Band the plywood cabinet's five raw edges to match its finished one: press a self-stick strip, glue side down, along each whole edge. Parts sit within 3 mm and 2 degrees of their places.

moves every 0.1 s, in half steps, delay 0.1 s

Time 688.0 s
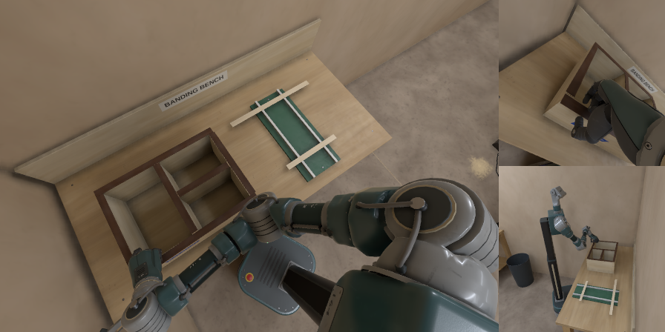C571 R439680237501600501444500583017t517524607i517569607m507543574r490540566l478539559e519642265

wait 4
R503500499
hold
hold
hold
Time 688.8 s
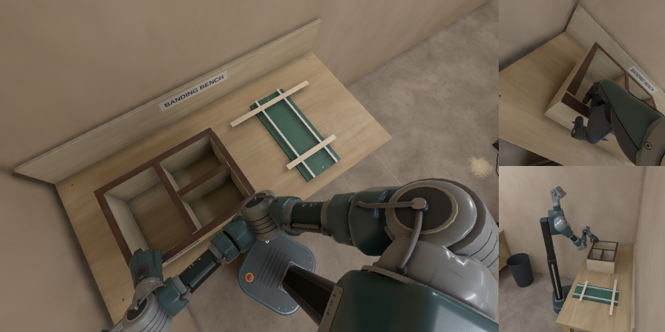C571 R439680237501600501444500583017t517524607i517569607m507543574r490540566l478539559e518641266

R500498500
R498500503e489492512
R497500505e486488517
R498500506e490490515
Re492490512
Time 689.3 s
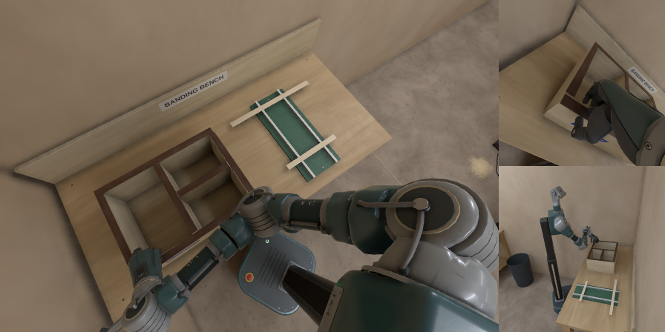C571 R439680238501600501444500583017t517524607i517569607m507543574r490540566l478539559e516640268

hold
R500498500
Rt499501499e494496506
R502500497
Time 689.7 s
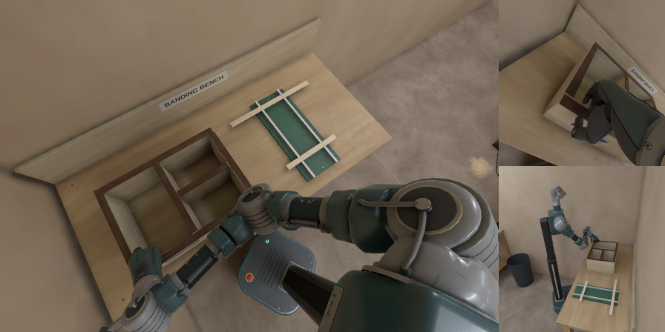C571 R439680238501600501444500583017t517524607i517569607m507543574r490540566l478539559e516638270

R503500495e491492506
hold
hold
hold
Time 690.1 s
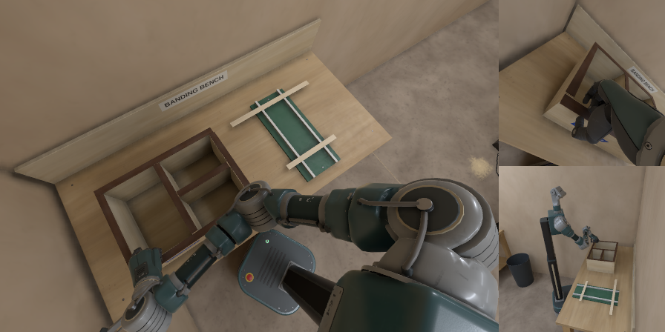C571 R439680237501600501444500583017t517525606i517569607m507543574r490540566l478539559e514637271

hold
R500500500e492492509
R499500502e488488514
R499500504e489488512
R501500503e494492508
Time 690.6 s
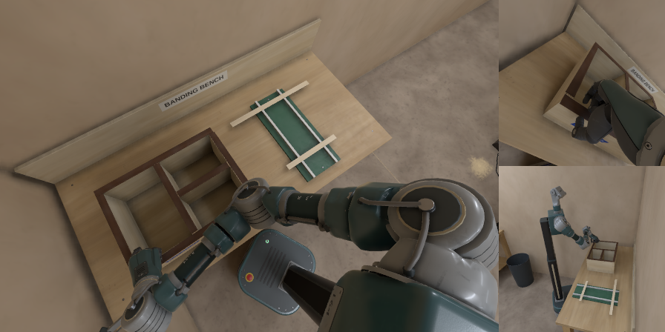C571 R438680238500600501444500583017t517525606i517569607m507543574r490540566l478539559e513636273

Rt501500500
hold
hold
R502500497i501495500
R504498493i500495500e491492506
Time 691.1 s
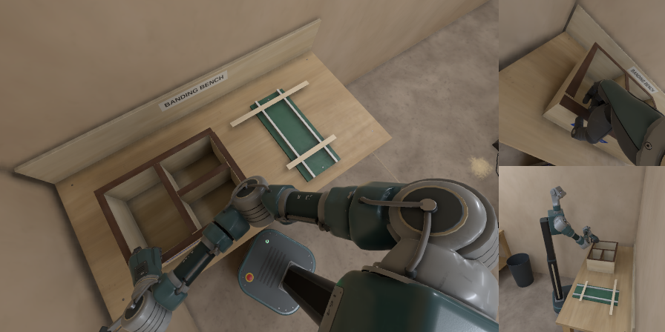C571 R438680238500600501444500583017t517524606i517569607m507543574r490540566l478539559e512635274

R504486493t499500500i500495500e484484513
R504474498501498498500i500495500e492490509
R508472506505490496500i501495500
R518478512509482497500i501495500
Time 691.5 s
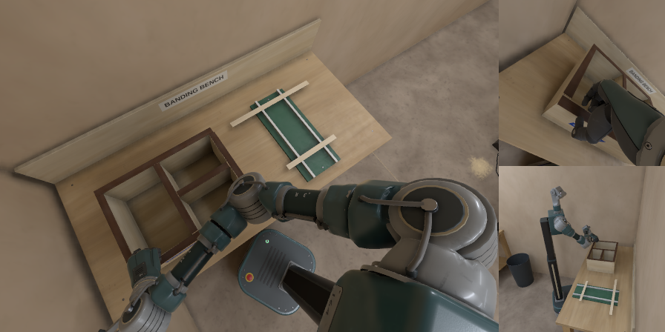C571 R439676238501600501443500582014t517524606i518562608m507543574r490540566l478539559e510633275

R523484520513476494500i500495500
R527490525516474494500i500495500
R527492525516472494500i500495500
R528494523516470494500i501495500
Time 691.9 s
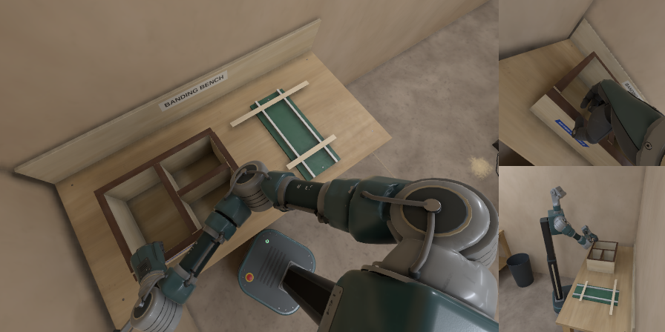C571 R443673242504599511431495572011t517524606i518557608m507543574r490540566l478539559e512631282

R526496522517470492500i501495500
R526498522517470492500t501503500i501499499
R524498521517470492500t501502500i500498500
R524498521519470493500t501505500
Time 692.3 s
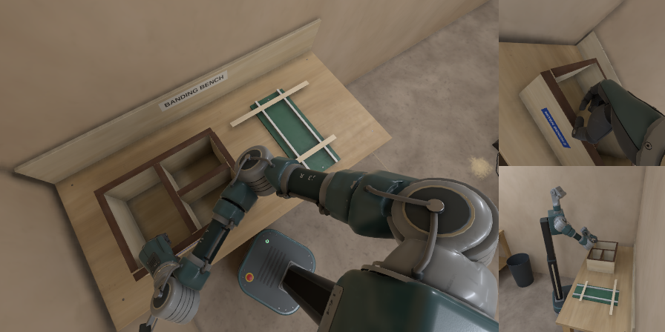C571 R449672249505597526415491552008t517526606i520552607m507543574r490540566l478539559e514629291

R524498521518470495500t501505500e505476539
R523498520516470494500t500505500
R523500520517470492500t500505500
R524502521517470492500t500505500
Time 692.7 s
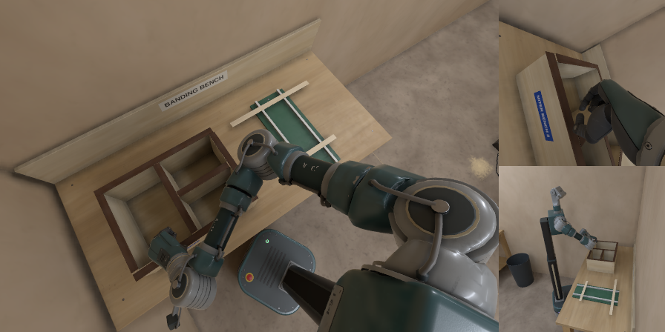C571 R454672254503592539405490530001t518531607i519551608m507543574r490540566l478539559e515624299

R524502521517470492500t500505500
R524502521517470492500t500505500
R526504522516470494500t500505500
R526504522516470494500t500505500
